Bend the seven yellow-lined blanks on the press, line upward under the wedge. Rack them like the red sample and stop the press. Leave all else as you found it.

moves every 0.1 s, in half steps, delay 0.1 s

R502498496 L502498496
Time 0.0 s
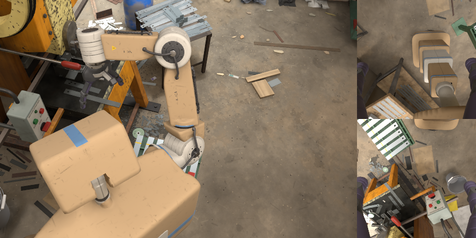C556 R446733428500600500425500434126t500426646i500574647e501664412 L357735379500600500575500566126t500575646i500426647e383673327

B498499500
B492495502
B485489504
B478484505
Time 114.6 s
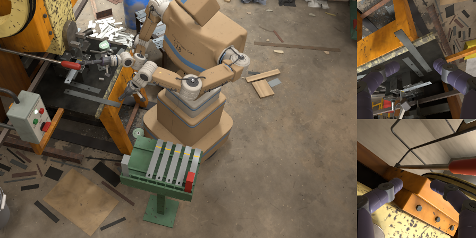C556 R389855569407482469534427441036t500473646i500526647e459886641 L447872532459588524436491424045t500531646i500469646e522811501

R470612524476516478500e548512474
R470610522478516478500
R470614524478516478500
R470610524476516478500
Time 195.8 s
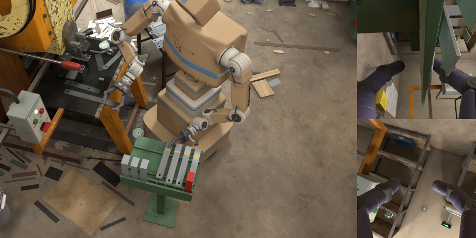C556 R424890529444542429583533454042t500470646i500529646e432866632 L506919483427501432499400499036t500528647i500476647e595886520

L509510543t500491498e525506542
L509510539e523504538
L505510532t500492498e518502527
L504504520t500493498
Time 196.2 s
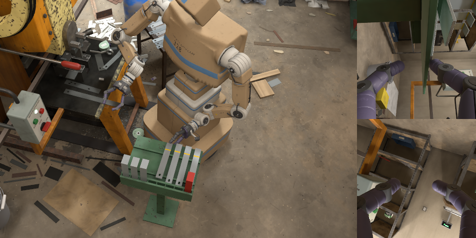C556 R424890530444542429583533454042t500470646i500529646e432866632 L508921492427501432499400499030t500523646i500476647e597888528

L501486512500504500500t500497499
L500470504500506500500t500503501
L498476500t500505501
Lt500505501
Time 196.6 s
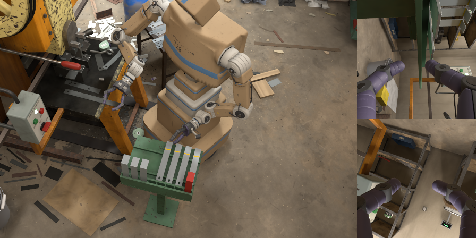C556 R424890529444542429583533454042t500470646i500529646e432866632 L509917493425502433499400499028t500521645i500476647e600887528

hold
L498500500
hold
hold
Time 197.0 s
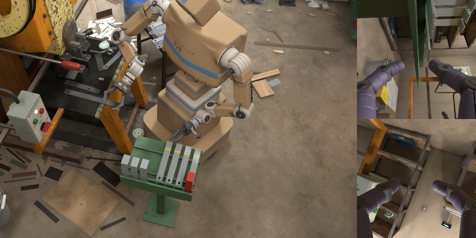C556 R424890529444542429583533454042t500470646i500529646e432866632 L509916493425501434499400499032t500524646i500476647e601886527

hold
hold
hold
hold
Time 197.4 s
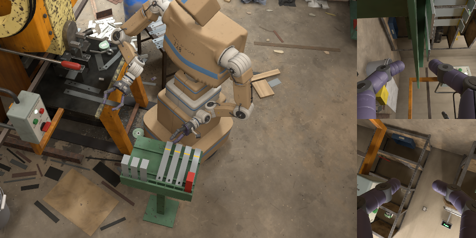C556 R424890529444542429583533454042t500470646i500529646e432866632 L509916493425501434499400499032t500524646i500476647e601886527

L498502500
hold
hold
hold
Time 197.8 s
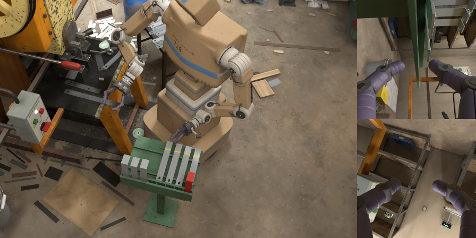C556 R424890529444542429583533454042t500470646i500529646e432866632 L509917493425501434499400499032t500524646i500476647e601886527

hold
hold
hold
hold
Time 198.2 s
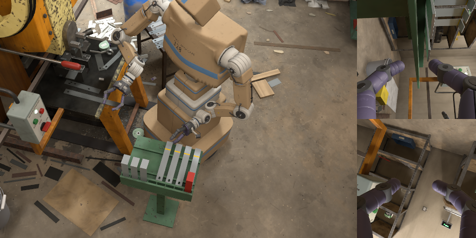C556 R424890529444542429583533454042t500470646i500529646e432866632 L509917493425501434499400499032t500524646i500476647e601886527

hold
hold
hold
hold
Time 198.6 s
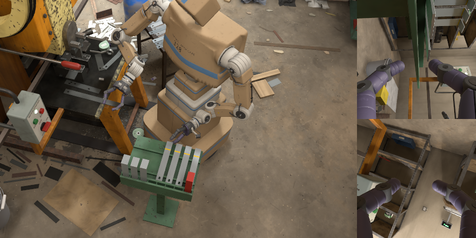C556 R424890529444542429583533454042t500470646i500529646e432866632 L509917493425501434499400499032t500524646i500476647e601886527

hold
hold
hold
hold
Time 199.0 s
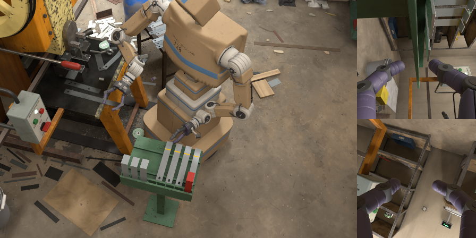C556 R424890529444542429583533454042t500470646i500529646e432866632 L509917493425501434499400499032t500524646i500476647e601886527

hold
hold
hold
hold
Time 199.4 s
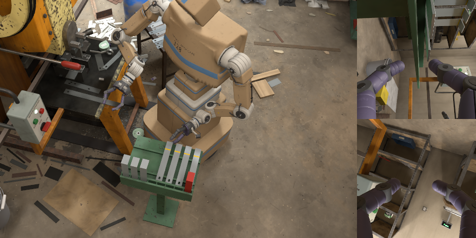C556 R424890529444542429583533454042t500470646i500529646e432866632 L509917493425501434499400499032t500524646i500476647e601886527

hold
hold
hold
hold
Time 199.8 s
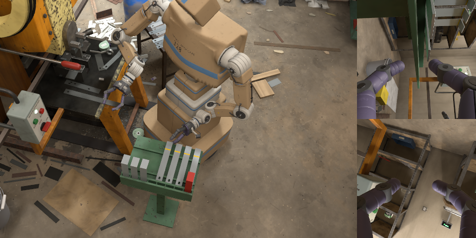C556 R424890529444542429583533454042t500470646i500529646e432866632 L509917493425501434499400499032t500524646i500476647e601886527

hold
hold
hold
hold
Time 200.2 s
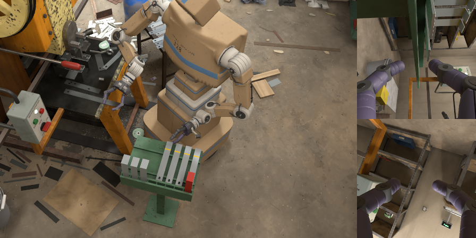C556 R424890529444542429583533454042t500470646i500529646e432866632 L509917493425501434499400499032t500524646i500476647e601886527

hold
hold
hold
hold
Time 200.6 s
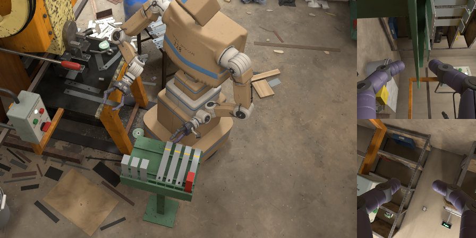C556 R424890529444542429583533454042t500470646i500529646e432866632 L509917493425501434499400499032t500524646i500476647e601886527

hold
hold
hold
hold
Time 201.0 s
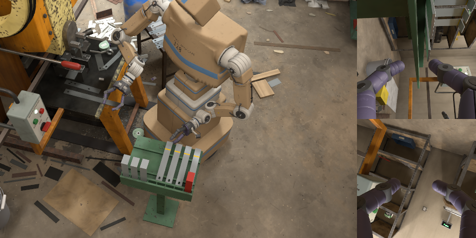C556 R424890529444542429583533454042t500470646i500529646e432866632 L509917493425501434499400499032t500524646i500476647e601886527

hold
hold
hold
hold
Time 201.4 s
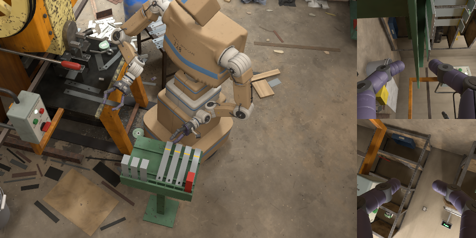C556 R424890529444542429583533454042t500470646i500529646e432866632 L509917493425501434499400499032t500524646i500476647e601886527

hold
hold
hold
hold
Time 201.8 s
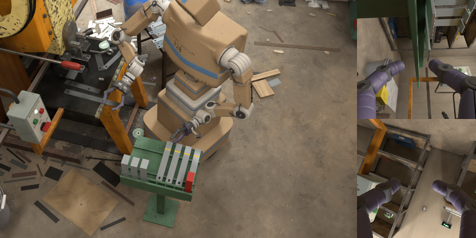C556 R424890529444542429583533454042t500470646i500529646e432866632 L509917493425501434499400499032t500524646i500476647e601886527

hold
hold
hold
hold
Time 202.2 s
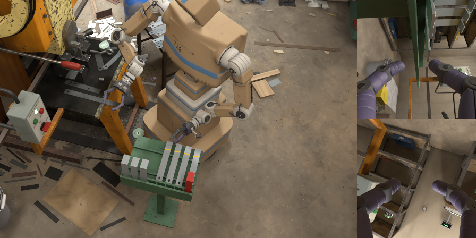C556 R424890529444542429583533454042t500470646i500529646e432866632 L509917493425501434499400499032t500524646i500476647e601886527

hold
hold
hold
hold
